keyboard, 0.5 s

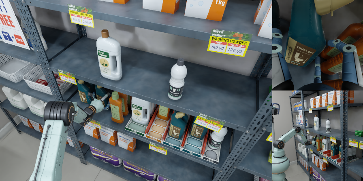R -205 964 942, 46 21 87, 89 -2 -46, 104, tips 0 -101 136, 34 20 146, -34 20 147. Base. Camera 1071, 0 69 72, 100 0 0

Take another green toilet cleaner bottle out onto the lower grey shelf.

> a11 s91 e1 x1
